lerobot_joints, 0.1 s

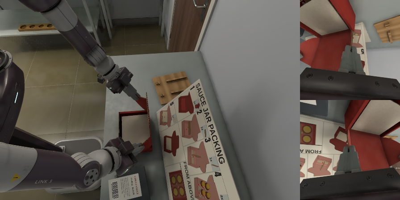R joints -2 14 70 70 -58 -22 31, 538 -103 173, 57 33 -75, -54 84 -4, 2. L joints -1 28 44 91 -47 -28 16, 537 107 173, 56 -35 -75, 55 83 3, 2. Torso joints 829. Base. Camera 559 -226 734, 5 48 -87, 100 -9 1
{"right_j1.pos": -1.9, "right_j2.pos": 13.6, "right_j3.pos": 70.1, "right_j4.pos": 70.4, "right_j5.pos": -58.0, "right_j6.pos": -21.7, "right_j7.pos": 31.0, "right_grip.pos": 2, "left_j1.pos": -0.6, "left_j2.pos": 27.9, "left_j3.pos": 43.6, "left_j4.pos": 91.3, "left_j5.pos": -46.7, "left_j6.pos": -28.1, "left_j7.pos": 16.2, "left_grip.pos": 2, "t1.pos": 828.6, "forward.pos": 0.0, "left.pos": 0.0, "turn_left.pos": 0.0}

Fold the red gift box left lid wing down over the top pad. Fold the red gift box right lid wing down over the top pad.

{"right_j1.pos": -8.4, "right_j2.pos": 2.3, "right_j3.pos": 88.4, "right_j4.pos": 60.0, "right_j5.pos": -30.1, "right_j6.pos": -14.9, "right_j7.pos": 19.0, "right_grip.pos": 0, "left_j1.pos": -7.5, "left_j2.pos": 22.1, "left_j3.pos": 52.1, "left_j4.pos": 90.4, "left_j5.pos": -18.3, "left_j6.pos": -27.7, "left_j7.pos": 4.8, "left_grip.pos": 0, "t1.pos": 828.4, "forward.pos": -0.1, "left.pos": 0.1, "turn_left.pos": 0.0}
